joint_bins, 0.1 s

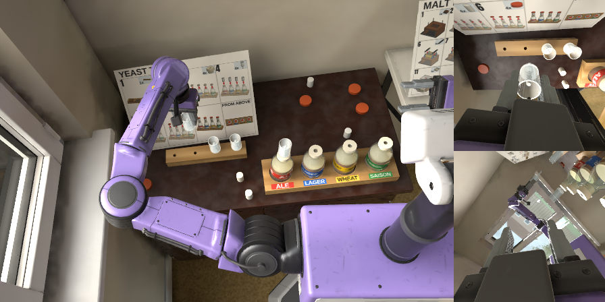R joints 123 52 26 99 59 -79 16, 491 -144 274, -1 100 0, -57 -1 -82, 57. L joints 146 73 34 97 -43 -105 42, 477 453 240, 1 0 -100, -12 -99 0, 34. Torso joints 745. Base. Camera -134 226 1193, 46 10 -88, 1 -99 -11

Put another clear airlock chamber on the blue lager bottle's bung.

128 128 128 128 128 128 128 153 128 118 131 130 136 128 125 66 128 128 128 128
